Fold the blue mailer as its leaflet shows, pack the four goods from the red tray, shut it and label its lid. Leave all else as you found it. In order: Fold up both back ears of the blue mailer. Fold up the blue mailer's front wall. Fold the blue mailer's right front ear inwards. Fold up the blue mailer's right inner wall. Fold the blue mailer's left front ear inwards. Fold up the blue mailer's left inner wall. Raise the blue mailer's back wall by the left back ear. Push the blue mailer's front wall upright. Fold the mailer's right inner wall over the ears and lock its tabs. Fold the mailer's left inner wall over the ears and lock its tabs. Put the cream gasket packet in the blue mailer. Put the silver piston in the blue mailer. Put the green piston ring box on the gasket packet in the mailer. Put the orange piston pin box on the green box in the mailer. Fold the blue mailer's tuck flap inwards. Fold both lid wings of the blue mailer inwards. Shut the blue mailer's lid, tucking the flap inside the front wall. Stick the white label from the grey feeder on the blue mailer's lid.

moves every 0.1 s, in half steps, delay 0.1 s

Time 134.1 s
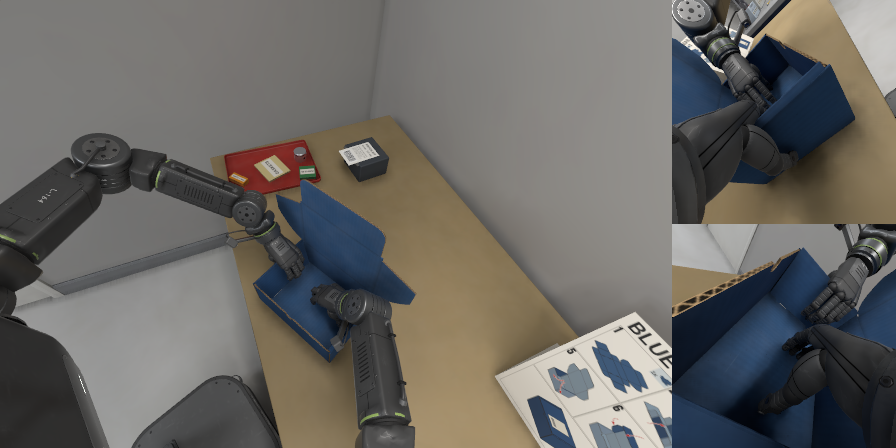C555 R498685316499600501428499569074t512495604i518581606m504582604r489583602l477582589e513620232 L470680340500600500423500564019t513475603i518443605m504442605r490442602l477444592e386609363

Lt501487496i500511497m500504499r500502500
Lt501486496
Lt502483494i499513496m500506498r500502500l500502500
Lt502483494i499513496r500502500
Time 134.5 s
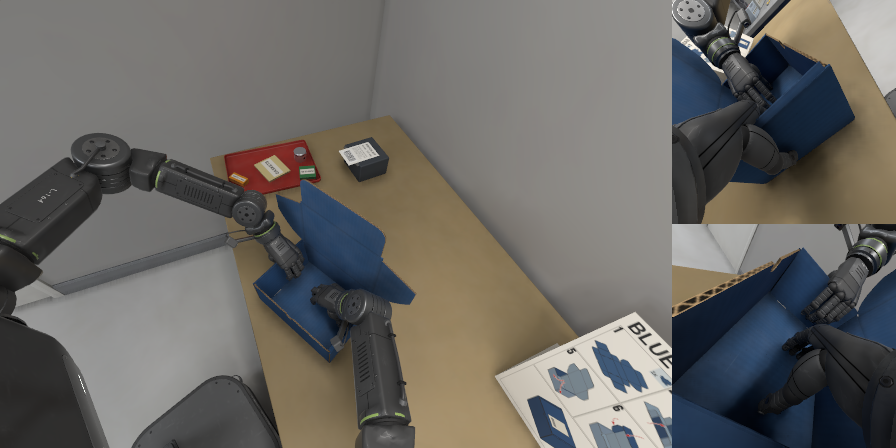C555 R498685316499600501428499569074t512495604i518581606m504582604r489583602l477582589e513620232 L470680340500600500423500564017t513474603i518445605m504444604r490443602l477445592e386609363

Lt502482494i499514496m500506499r500503499l500502500
Lt502481493m500505499l500502500
Lt502479492i500514495m500506498r500503499
L502504499t503478491i500515495m500506498l500502500
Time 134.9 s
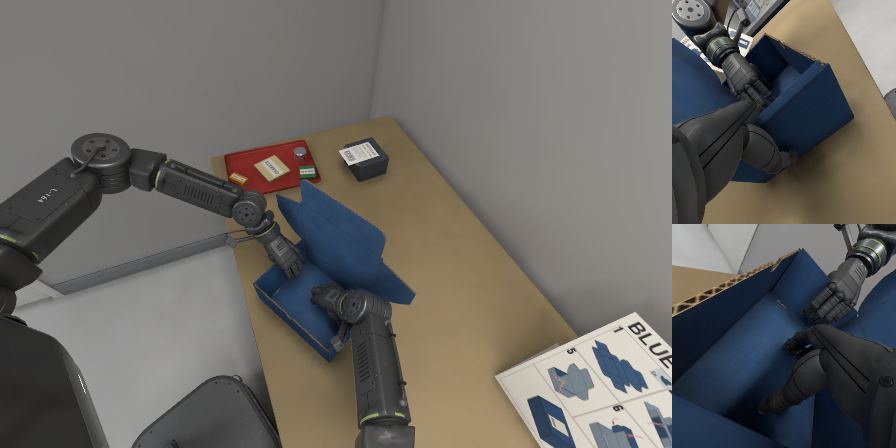C555 R498685316499600501427499569074t512495604i518581606m504582604r489583602l477582589e513620231 L470680341500600500423500564013t513472603i517447604m504446604r490445601l477447592e386609363

L502508499t503477491i499516495m500506498
L501514498t503476490i499516494m500506498l500502500
L503518497
L503522497
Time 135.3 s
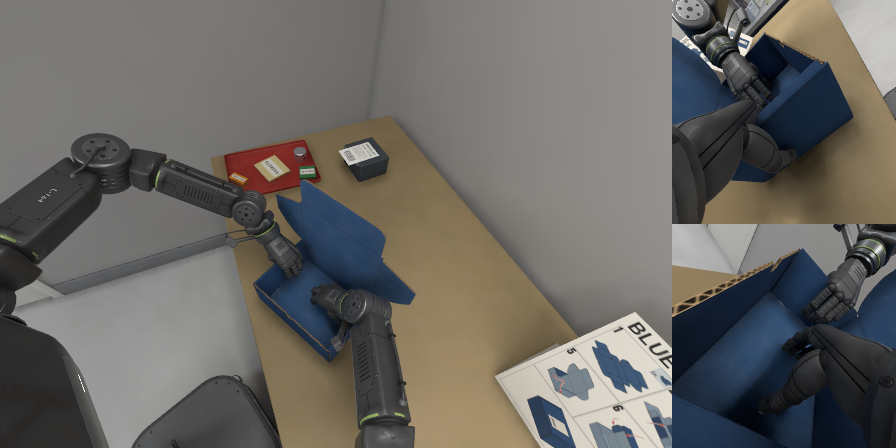C555 R498685316499600501428499569074t512495604i518581606m504582604r489583602l477582589e513620231 L469680341500600500423500564010t513471603i517449605m503448604r490447601l477449592e386609363

L503524497
L503526497i498511496r500501500
L503530497t503477489
L503532497
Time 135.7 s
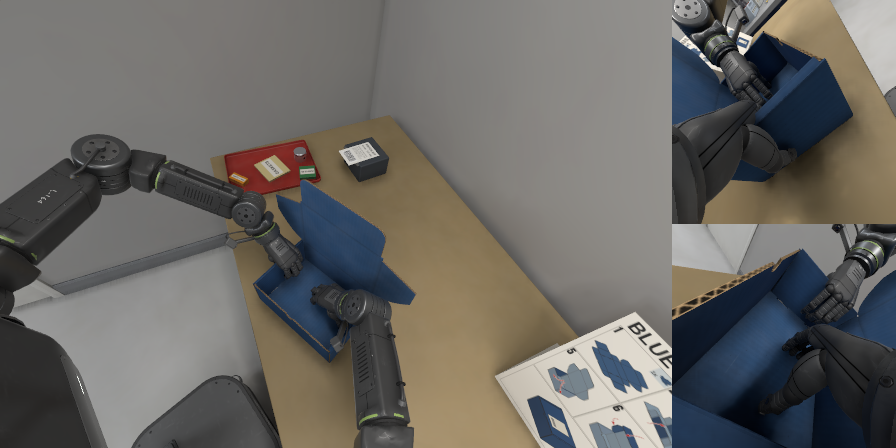C555 R498685316499600501428499569074t512495604i518581606m503582604r489583602l477582589e513620232 L470681341501600501423500564007t513471603i518453603m503451603r490448601l477450592e386609363

L503532497r500501500
L503532497
Lr500501500
L503532497
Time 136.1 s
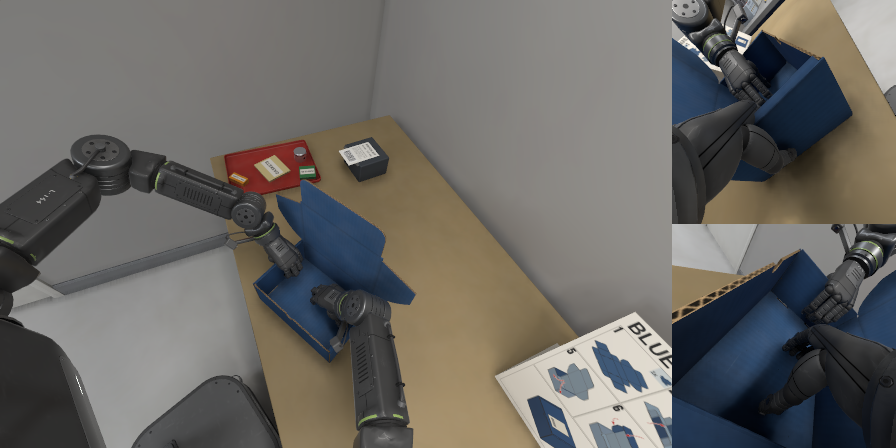C555 R498685316499600501428499569074t511495604i517581606m503582604r489583602l477582589e513620232 L470681341501600502423499564005t513471602i517454603m503452602r490449601l476450592e386609363

Lr500501500
hold
hold
Lr500501500
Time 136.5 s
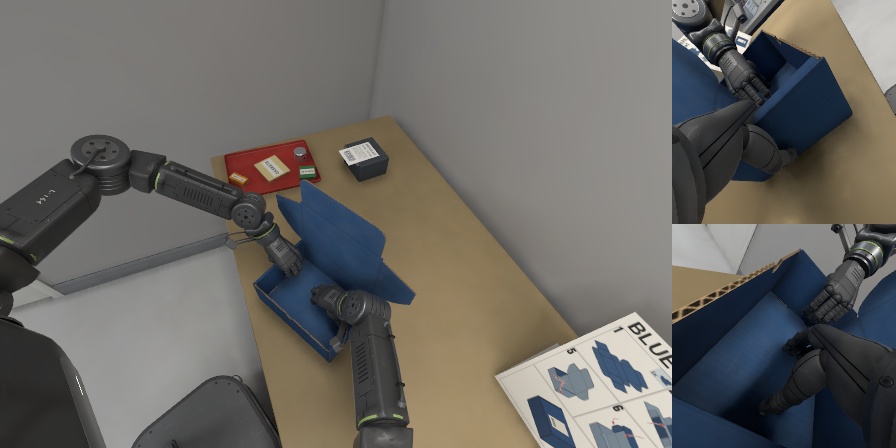C555 R498685316499600501428499569074t511495604i517581606m503582604r489583602l477582589e513620232 L470681341501600502423499564005t513471602i517455603m503452602r490450601l476450592e386609363

Lt502480492i500506497m500499500
Lt501485495i501503499m500498501r500500501
L505530495t501489497i501501500m500497502
Lt501491497i501500500m500497501
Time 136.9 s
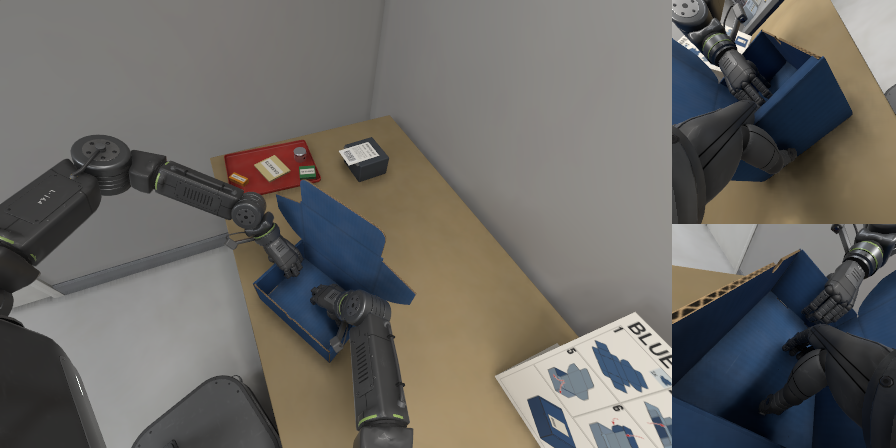C555 R498685316499600501428499569074t511495604i517581606m503582604r489583602l477582589e513620231 L470681341501600502423499564006t513471602i517454603m503452602r490451601l476450592e386609363

L505528495t500492498i500499500
Lt500492498m500498500
L503528497t500492499i500498501
Lt500492499m500499501
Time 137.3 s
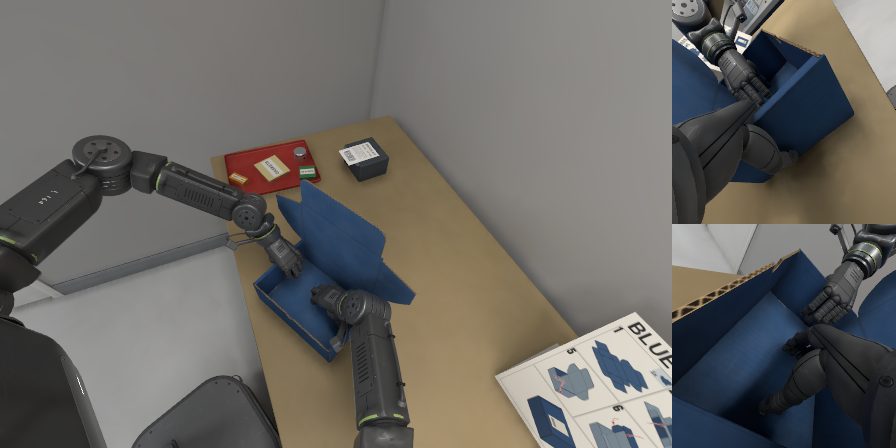C555 R498685316499600501428499569074t511495604i517581606m503582604r489583602l477582589e513620231 L470682341501600502423500564010t513474603i518454603m503449604r490450602l476450592e386610363

L501528498t500492499
L501528498t500492498i500499500
Lt500492498
L501528498
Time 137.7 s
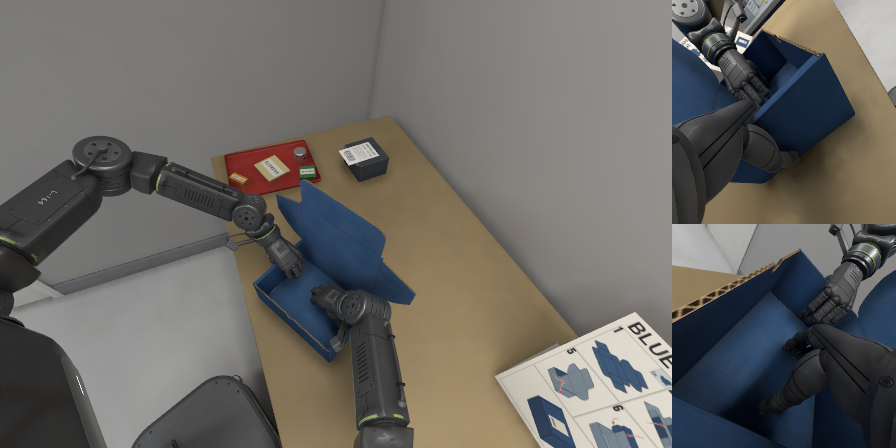C555 R498685316499600501428499569074t511495604i517581606m503582604r489583602l477582589e513620231 L470682340502600502423500564013t513475604i518452604m503448605r490450602l476450592e386610363

Lt500493498m500499500
hold
hold
hold
hold
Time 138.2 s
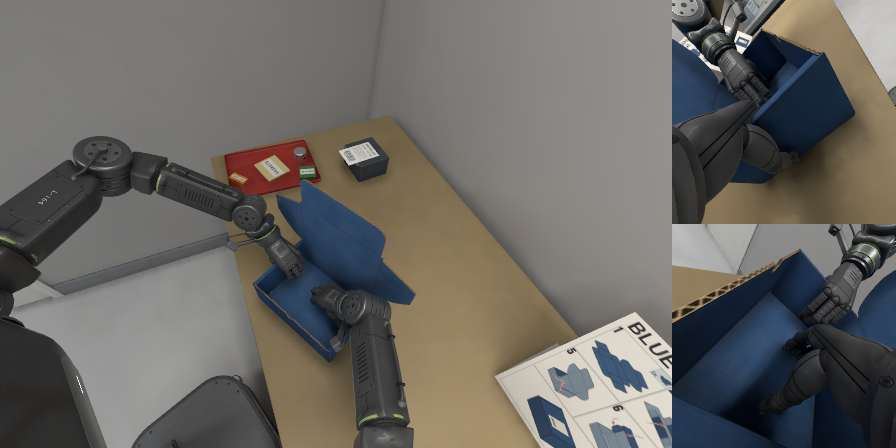C555 R498685316499600501428499569074t511495604i517581606m503582604r489583602l477582589e513620232 L470682340502600502423501564014t513475604i518452604m503447605r490450602l476450592e386610363

Lt500496499i500496501m500498500r500497500l500496500
Lt500503500i500490502m500494501r500491501l500490500
Lt500508500i500487501m500491500r500489500l500490500
Lt500508500m500493500r500491500l501491500
Lt500507500i500494500r500494500l501493500
Lt500503500
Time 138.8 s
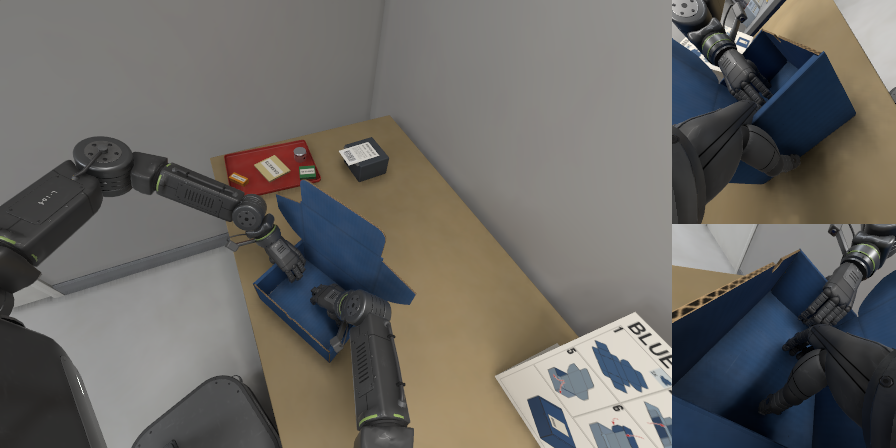C555 R498685316499600501428499569074t512495604i517581606m503582604r489583602l477582589e513620232 L471682340503600502423501563029t513481604i518440605m503439605r490440602l476440592e386610363

hold
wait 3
L498520499
L498512499
L498504501
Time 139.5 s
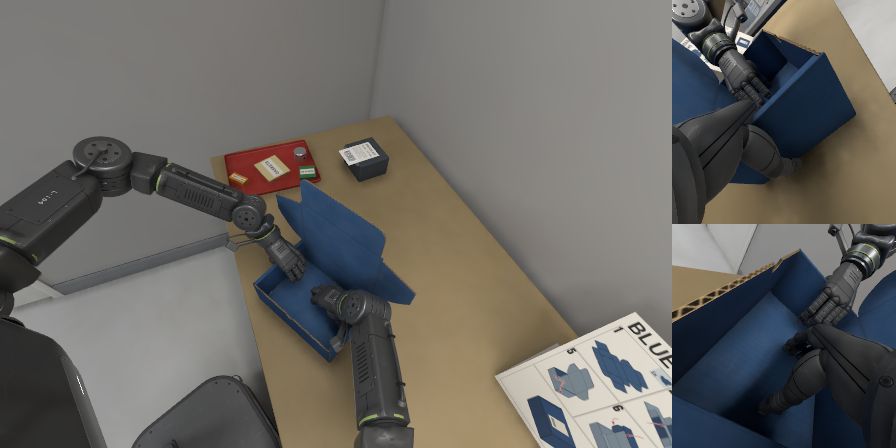C555 R498685316499600501428499569074t512495604i517581606m503582604r489583602l477582589e513620232 L470682340503600501423501563034t513484604i518438605m503438605r489437602l476435592e386610363

L498498501
L498494501
L498486501
L500466500
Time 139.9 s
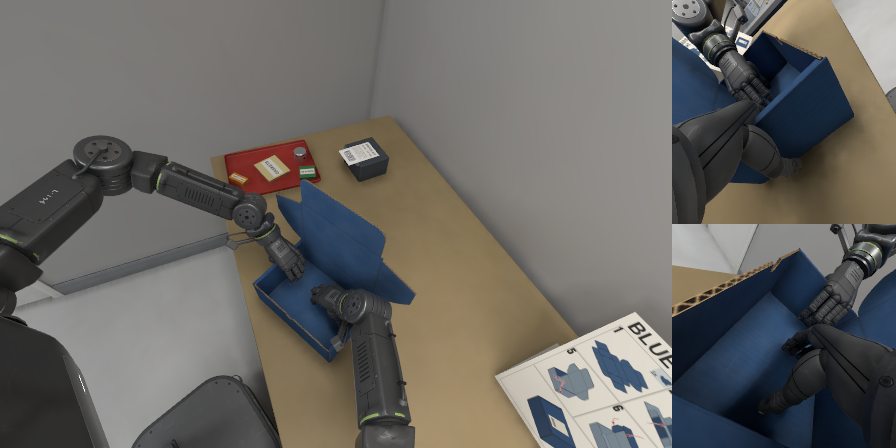C555 R498685316499600501428499569074t513495604i518581606m504582604r489583602l477582589e513620231 L470681340501600500423500564034t513484604i518438605m503438605r489437602l477435592e386610363

L500444500e495468503
L502424499e493456504
L501410498e489452505
Re497510503 L501402498e488452503
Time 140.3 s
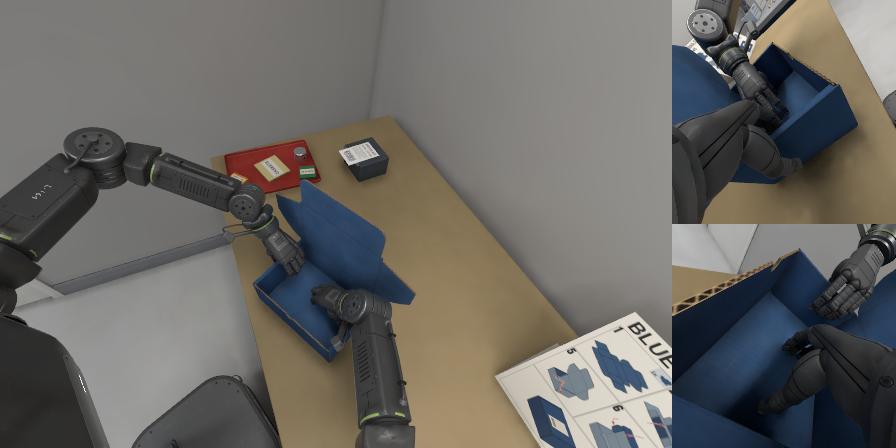C555 R498685316499600501428499569074t513495604i518581606m504582604r489583602l477582589e513620231 L470672340500600500423500564034t513484604i518438605m503438605r489437602l477435592e384606364

L502404499e488456501
L502432499
L502464499
hold
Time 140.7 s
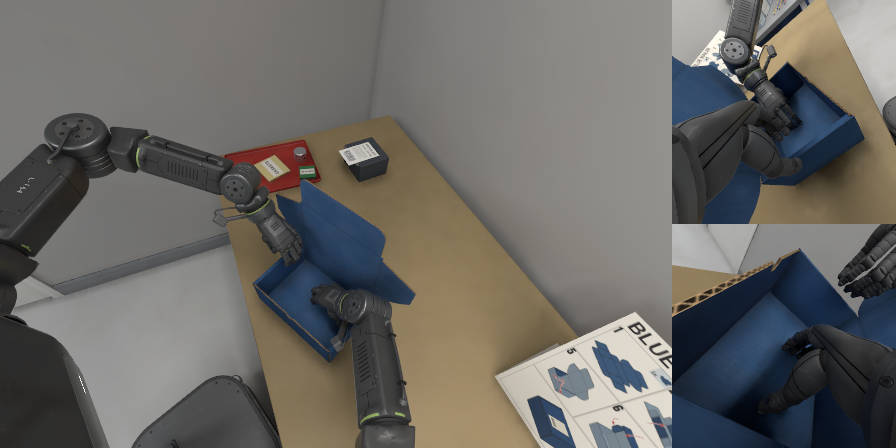C555 R498685316499600501427499569074t513495604i518581606m504582604r489583602l477582589e513620231 L470658340500600500423500564034t513484604i518438605m503438605r489437602l477435592e382598364

hold
hold
R501512496 L457492524500482500500
R501494496 L412482550500462500500
R501452496 L371472569500446500500
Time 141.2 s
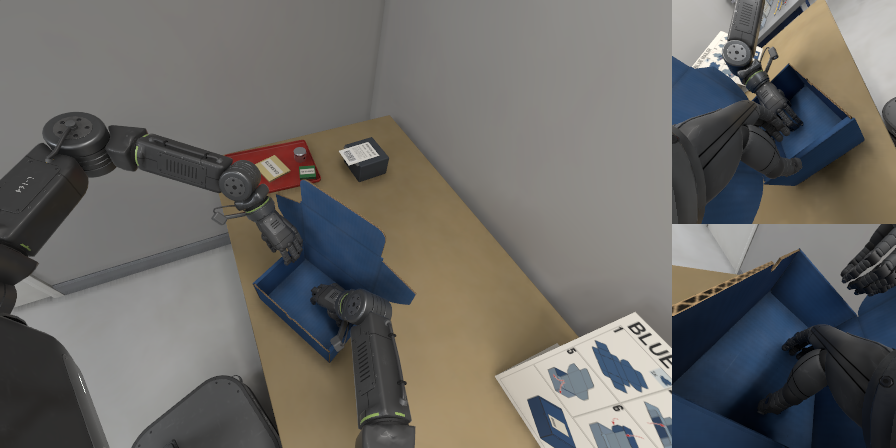C555 R498685316499600501427499569074t513495604i518581606m504582604r489583602l477582589e513620231 L469657341500600500422500562034t513484604i518438605m503438605r489437602l477435592e381597364

R499406496 L365470576500440500500e339488484
R498364499t500499500i500501500 L397474589500440500500e377492480
R499352490 L441482608500440500500e430496485
R514378457501506502500 L489492631500440500500e484496496
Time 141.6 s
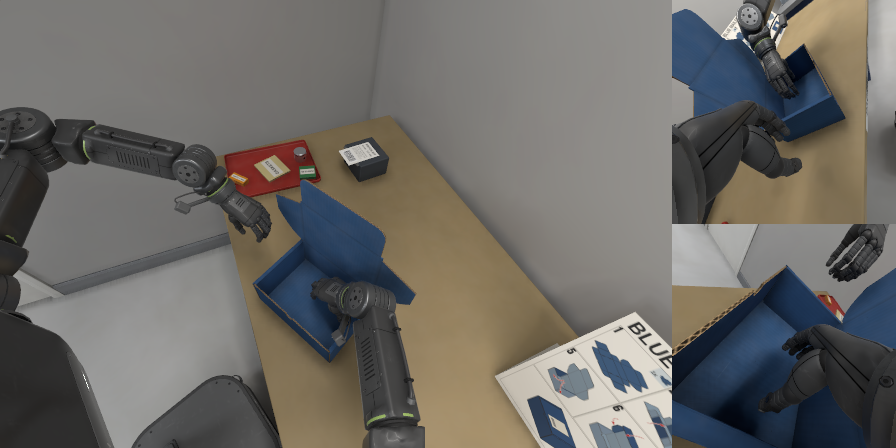C555 R498673316500600500427500569073t513496604i518582606m504583605r489583602l477582589e515614229 L449653354501600500406501535034t513484604i518438605m503438605r489437602l477435592e355595363

R529414420501514502500 L516498641501442502500
R540448384503520503500t500501500e518470369 L519500607501458502500
R546466360503524503500e508478349 L513498557
R548476349503526503500e495484338
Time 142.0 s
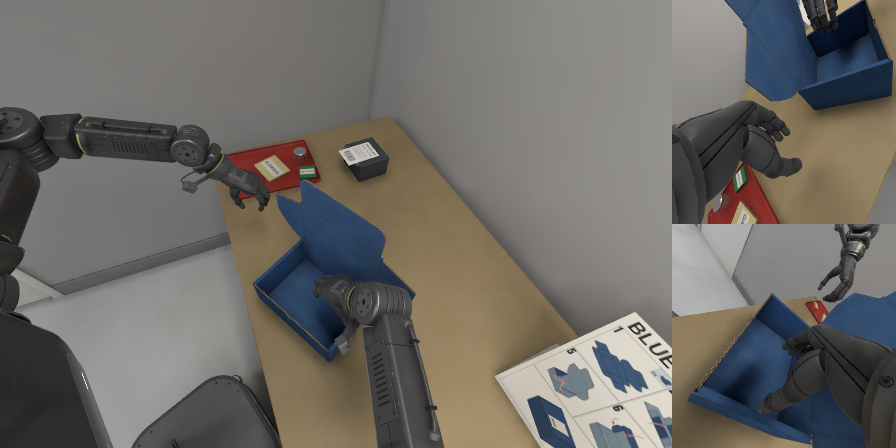C555 R502657306500600501432499573075t513495604i518583606m504583605r489583602l477582589e518605217 L449652375500600499400500504034t513484604i518438605m503438605r490437602l477435592e354595363

R547480345501526504500
R547482345501526504500
R547482347501526504500 L500500500
R549482347501526504500
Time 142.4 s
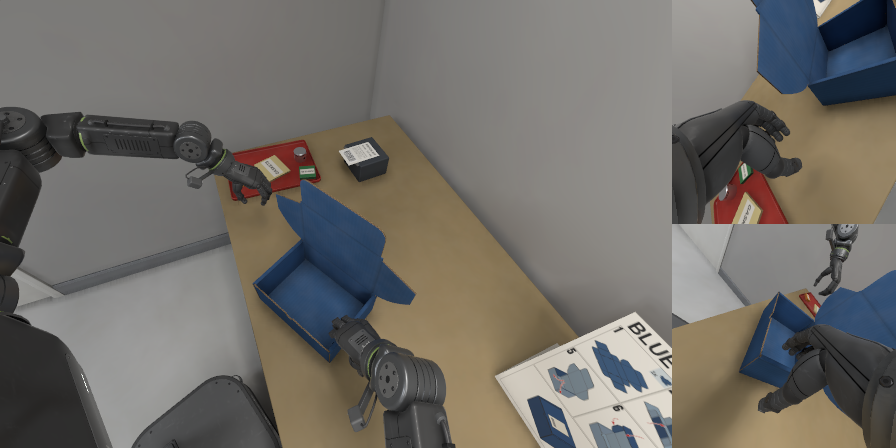C555 R509653282498600504443496582074t513496604i518583606m504583605r489583602l477582589e516603190 L449652377500600500400500500034t513484604i518438605m503438605r490437602l477435592e355595363

R549482347501526504500
R549482347503526503500
R545482354503526503500
R531488395
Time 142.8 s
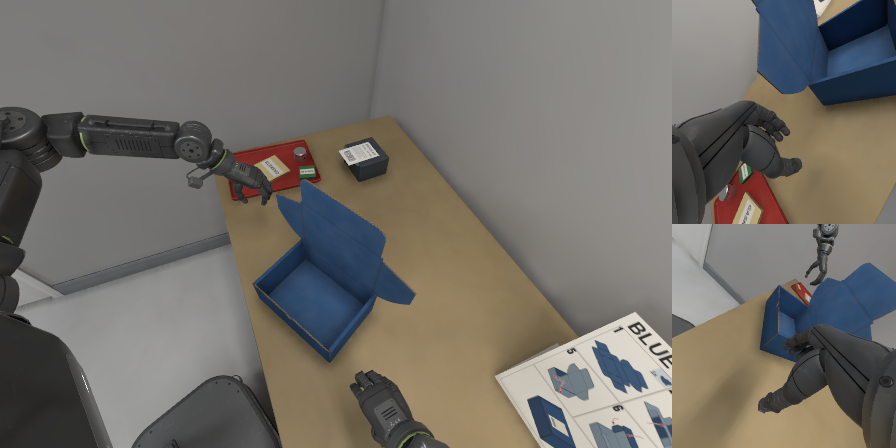C555 R518650258497600506456494590074t513496604i518583606m504583605r489583602l477582589e505603166 L449652377500600500400500500034t513484604i518438605m503438605r490437602l477435592e355595363

R515494440499510502500
hold
hold
hold
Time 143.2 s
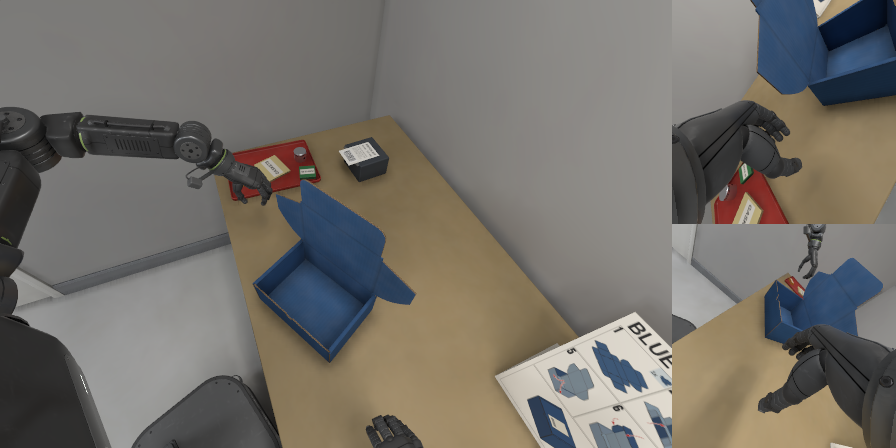C555 R522648244497600507464492593074t513496604i518583606m504583605r489583602l477582589e497603157 L449652377500600500400500500034t513484604i518438605m503438605r490437602l477435592e355595363

hold
hold
hold
L495498497
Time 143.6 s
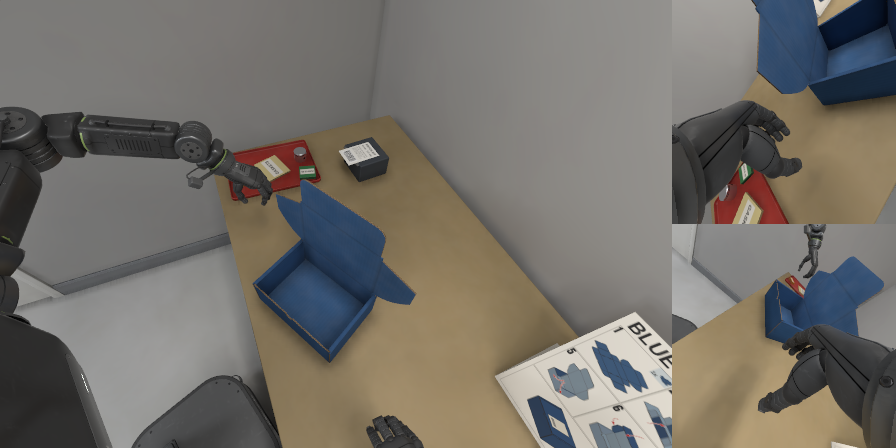C555 R522648244497600506464493593074t513496604i518583606m504583605r489583602l477582589e497603157 L449652377500600500400500500034t513484604i518438605m503438605r490437602l477435592e355595363

L495496497
hold
hold
hold
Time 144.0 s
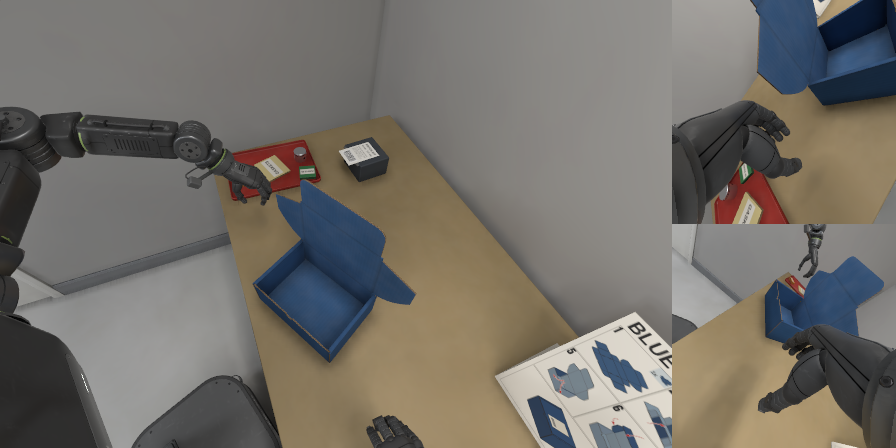C555 R522648244496600506464493593074t513496604i518583606m504583605r489583602l477582589e497603157 L449651377500600500400500500034t513484604i518438605m503438605r490437602l477435592e354595363

hold
B504504500
B513513500
L499502502 B524524500
B534533500
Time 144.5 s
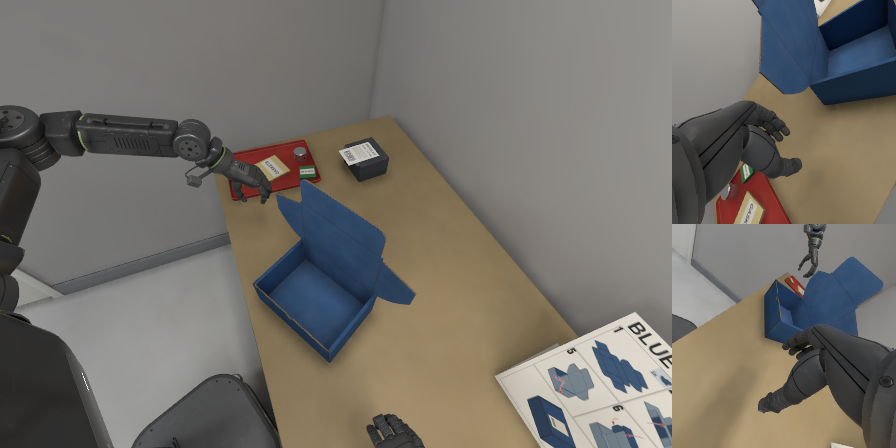C555 R522648246496600507464492593074t513496604i518583606m504583605r489583602l477582589e498603160 L449650378500600501400500500034t513484604i518438605m503438605r490437602l477435592e355595366

B540539500
B542542499
B539539499
B533533500
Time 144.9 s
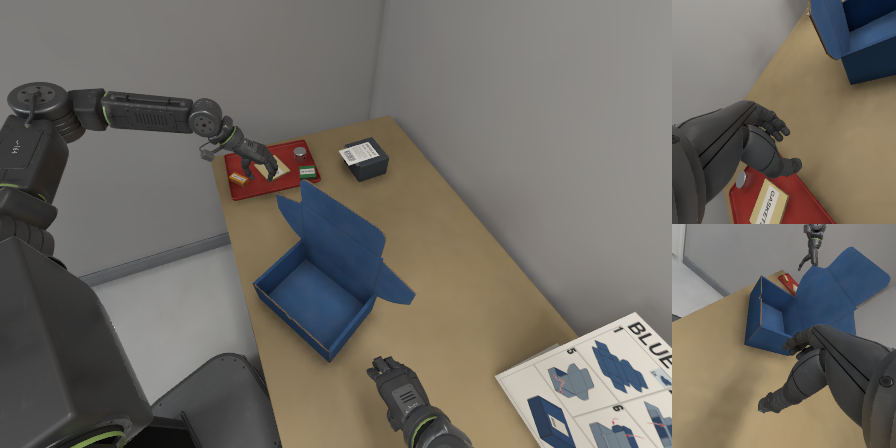C555 R523648269496600506464493593074t513496604i518583606m504583605r489583602l477582589e499603181 L451652402500600500400500500034t513484604i518438605m503438605r490437602l477435592e356595387

B523523500
B512511500
hold
R501500489
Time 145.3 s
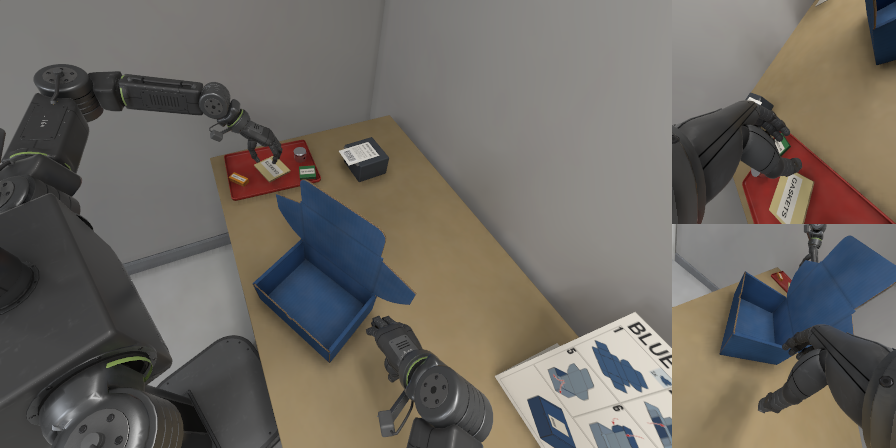C555 R524648284497600506464493593074t513496604i518583606m504583605r489583602l477582589e499603195 L452652417500600499400500501034t513484604i518438605m503438605r490437602l477435592e357595401

hold
hold
hold
hold
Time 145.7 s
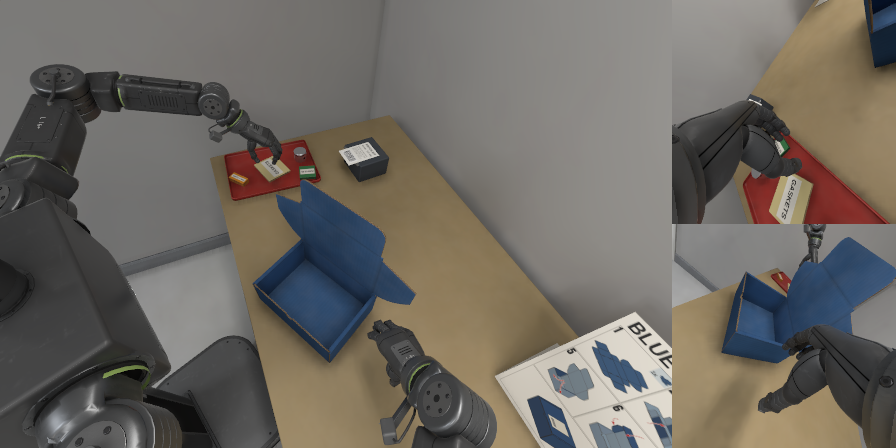C555 R524648282496600507464493593074t513496604i518583606m504583605r489583602l477582589e500603195 L452651415500600500400500500034t513484604i518438605m503438605r490437602l477435592e357595401

hold
hold
hold
hold
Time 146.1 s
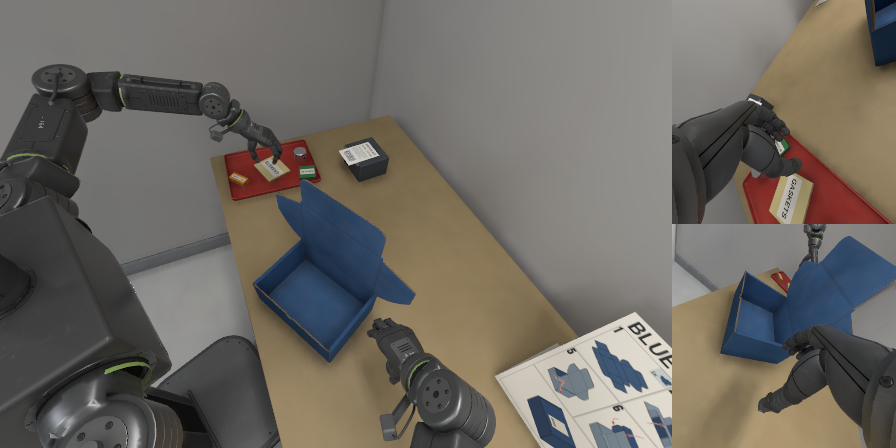C555 R524648283497600506464493593074t513496604i518583606m504583605r489583602l477582589e500603195 L452651415500600500400500500034t513484604i518438605m503438605r490437602l477435592e357595401

hold
L495514528500478500500t500504500i500495500m500495500r500495500l500495500
L490526558500456500500t500510500i500490500m500489500r500490500l500490500
L487538584500438500500t500515500i500485500m500484500r500487500l501489499
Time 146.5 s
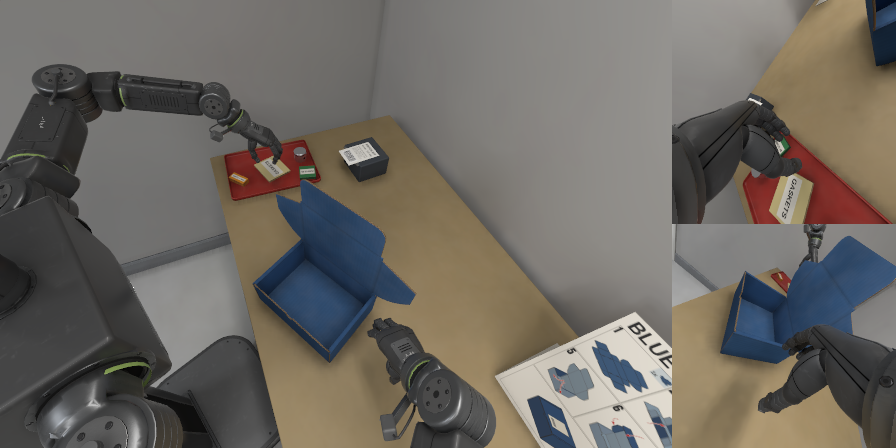C555 R524648283496600506464493593074t513496604i518583606m504583605r489583602l477582589e500603195 L452652416500600500400500498035t513485604i518437605m503437605r489436602l477434592e357595401

L487542592500432500500t500518500i500484500m500482500r500483500l501488497
L485544595502428499500t500518499i500485499m500483500r500484500l501490496
L487544592502430499500t500518495i500482495m500482497r500483497l500487493
L487550578502440499500t500513495r500486496e533506506
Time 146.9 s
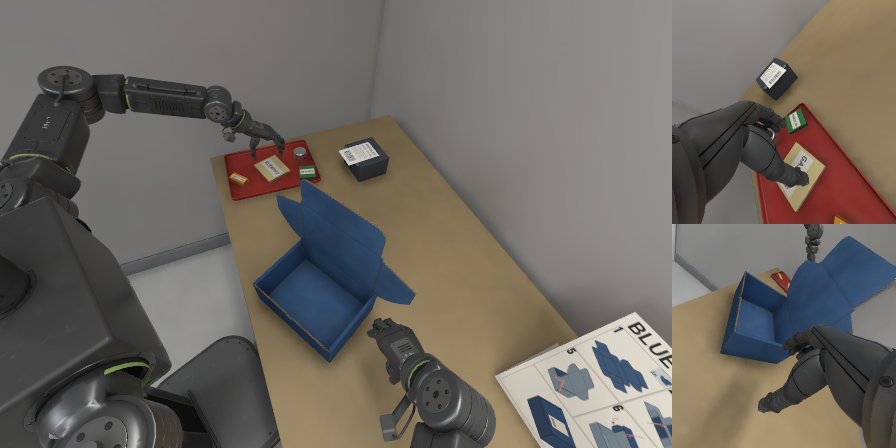C555 R524648283497600506464493593074t513496604i518583606m504583605r489583602l477582589e500603195 L450659431500600499407499463074t513504604i518418606m503417605r489418603l477420590e359596402

L491556560502454499500l500493496
L495562536502472499500
L496562517t500501500
L497546505l499497498
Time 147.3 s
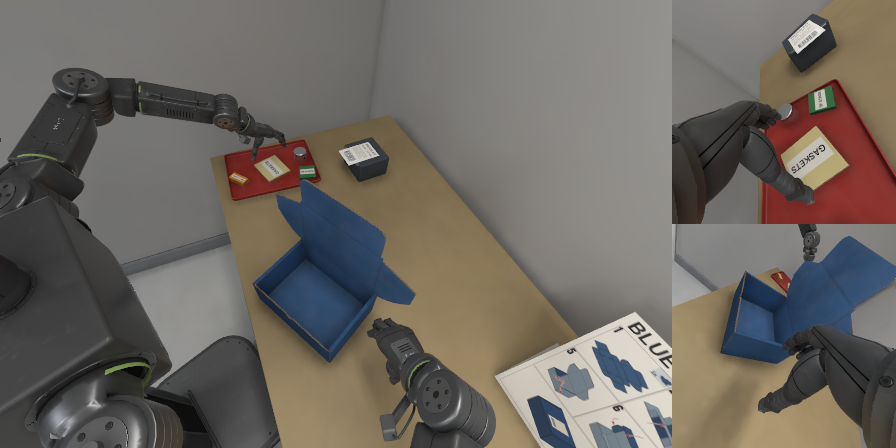C555 R524648283497600506464493593074t513496604i518583606m504583605r489583602l477582589e500603195 L449667442500600499422499438081t513517600i518405601m503405602r489404599l478411585e364598403

Ll499497498
Ll499497498
hold
hold
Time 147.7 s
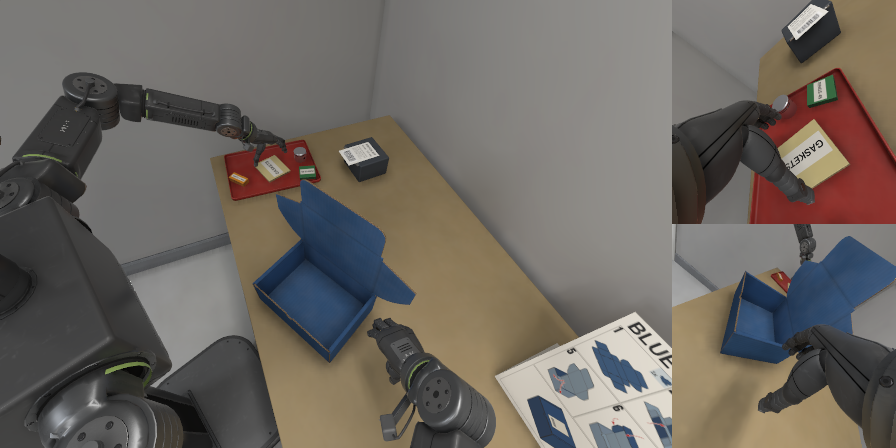C555 R524648283497600506464493593074t513496604i518583606m504583605r489583602l477582589e500603195 L448673443500600500423500436081t513517600i518405601m503405602r489404599l477408583e365600403

L498518499
L497536497
L495548495
L495546495
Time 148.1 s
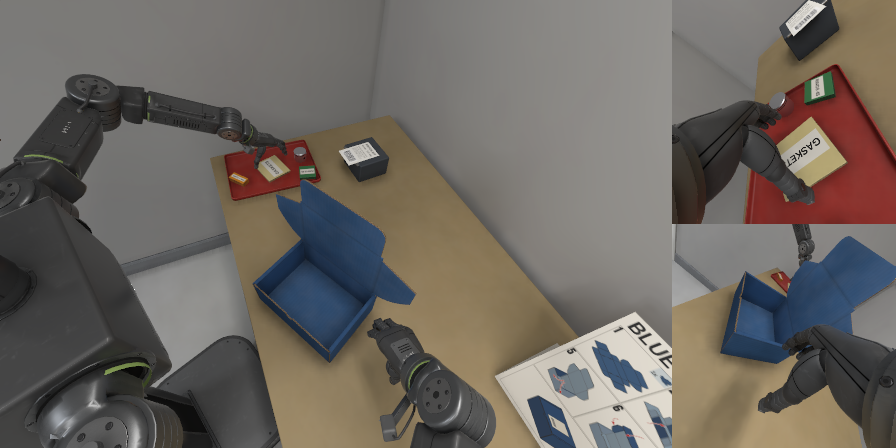C555 R524648283497600506464493593074t513496604i518583606m504583605r489583602l477582589e500603195 L448677442500600500423500436081t513517600i518405601m503405602r489404599l476407582e366601403

L495540497
L498532499
L499528498e515506500
L499524498
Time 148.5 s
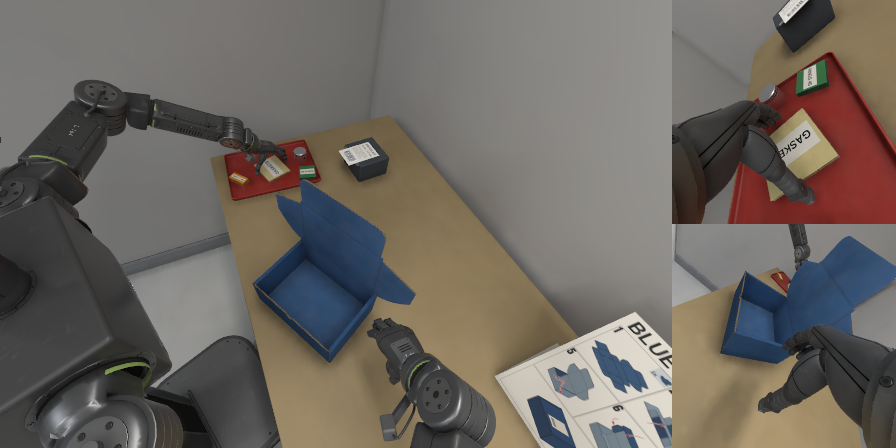C555 R524648283497600506464493593074t513496604i518583606m504583605r489583602l477582589e500603195 L448684442500600500423500436081t513517600i518405601m503405602r489404599l476407582e368604403

L499516498
L498510499
hold
hold
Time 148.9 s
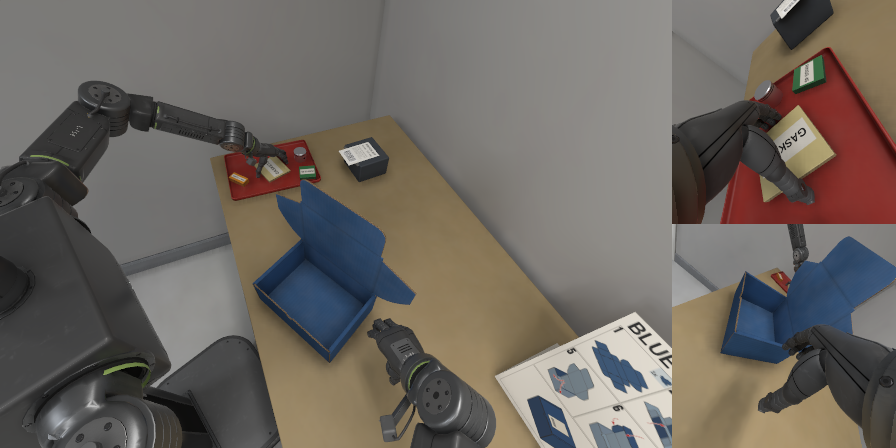C555 R524648282497600506464493593074t513496604i518583606m504583605r489583602l477582589e500602195 L448686442500600500423500436081t513517600i518405601m503404602r489404599l476407582e369605403

hold
Lt500494503i500504503m500504503r500505503l500508505
hold
Lt500493503i500506503m500504503r500505503
Lt500493503i500507503m500506503r500506501l500502501
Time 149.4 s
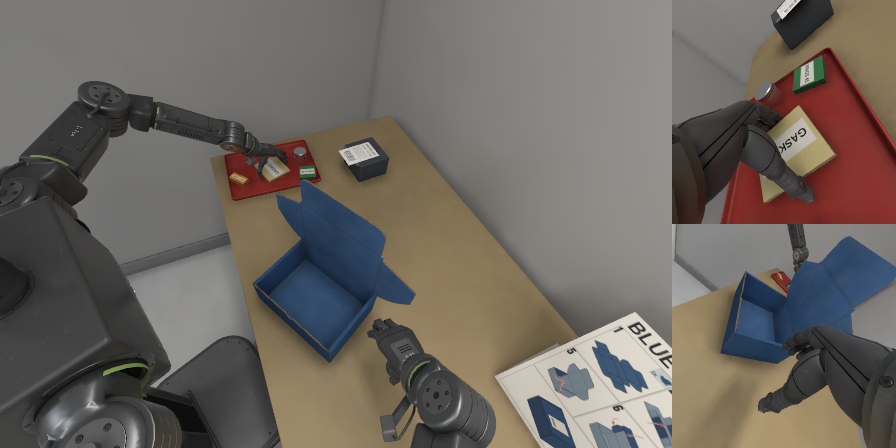C555 R524648282496600506464493593074t513496604i518583606m504583605r489583602l477582589e500602195 L448686442501600501423501436081t513514602i518407603m503405603r489407601l476412586e369605403

Li500506502m500507502r500506501
Lm500507502r500505500l500499500
Lt500493502m500507502r500505500l500495497
Lt500499500i500507501r500505500
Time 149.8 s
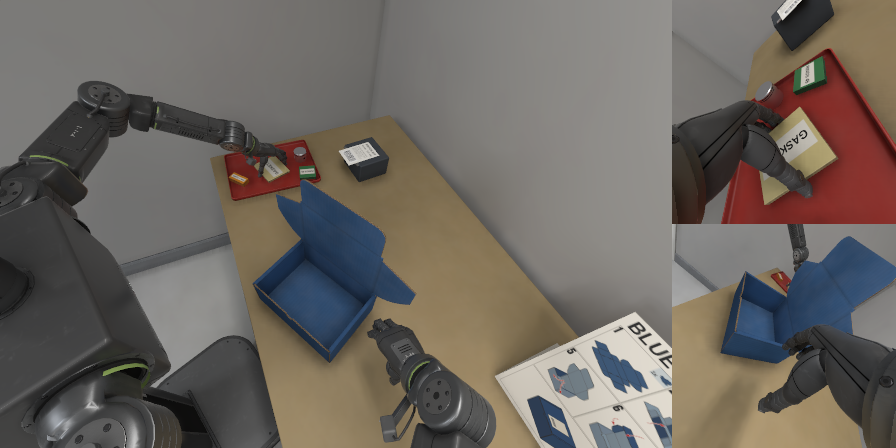C555 R524648282496600506464493593074t513496604i518583606m504583605r489583602l477582589e500602195 L448685442501600501423501436081t513511603i518412605m503406604r489413602l476414587e369605403

Lr500499500
Lr500499500
Lt500499500i500500501m500507501
hold
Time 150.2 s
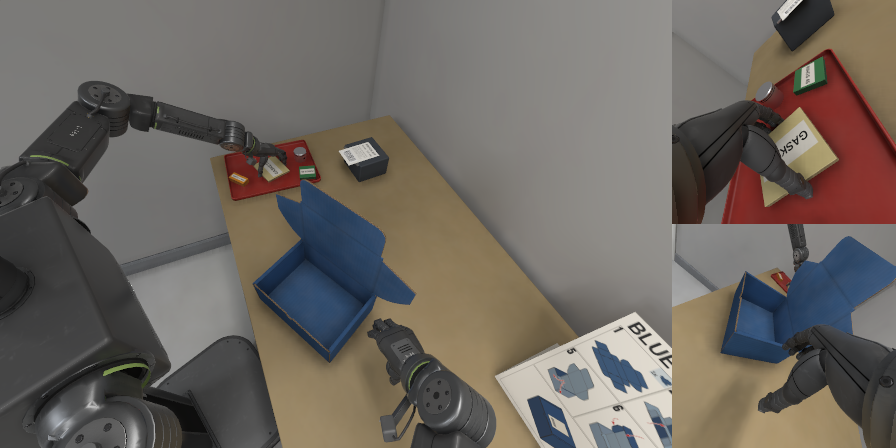C555 R524648282496600506464493593074t513496604i518583606m504583605r489583602l477582589e500602195 L448685442501600501423501436081t512512602i518416605m503406604r489414602l477412585e369605403

Lt500489503i500504501m500503501r500501500l500501501
Lt500485504i500508501m500503501
Lt500484504i500508501m500503501r500502500
Li500507501m500504501
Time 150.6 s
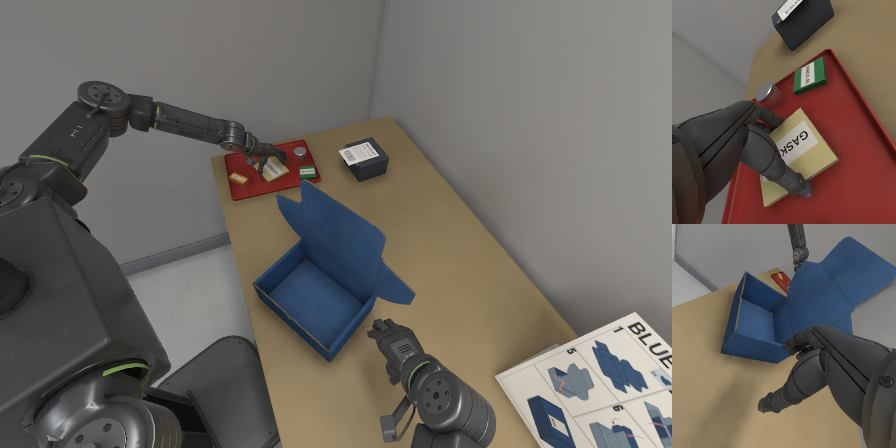C555 R524648282497600506464493593074t513496604i518583606m504583605r489583602l477582589e500602195 L448685442501600501423501436081t512511603i518415606m503407604r489415602l477413586e369605403

L496504499i500507501
L496498499i500507501r500502500
L496490499
L496482499
L496470499
